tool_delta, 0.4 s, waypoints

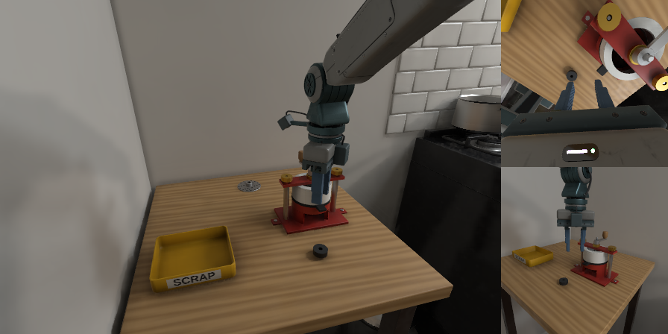R 138 279 481, 0 100 0, 52 0 85, 36. Camera 407, -1 41 91, 100 4 0

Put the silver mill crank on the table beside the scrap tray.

R536565451500500565500
